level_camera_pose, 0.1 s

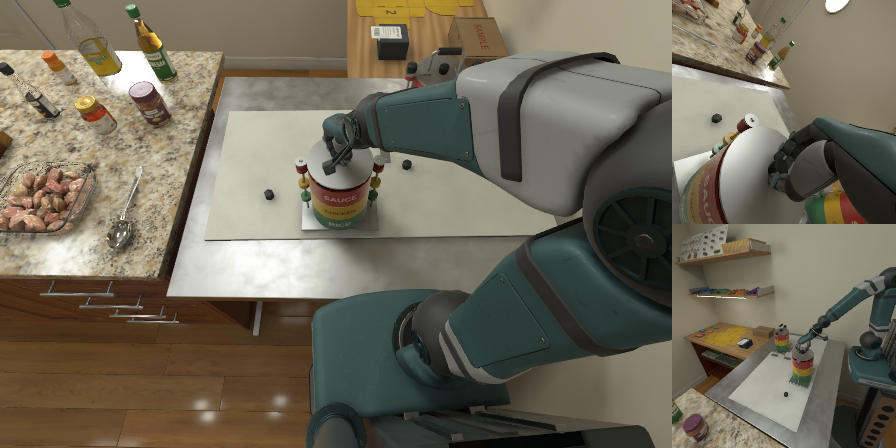R 10 526 441, 7 99 7, -47 -3 88, 16, tips 16 33 123, 23 64 125, 6 64 124. Base. Head -4 62. Camera 764, 0 88 47, 100 0 0
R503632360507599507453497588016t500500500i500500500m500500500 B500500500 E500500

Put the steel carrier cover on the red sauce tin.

R503631360507599507453497588001t501530486i497484494m500486493
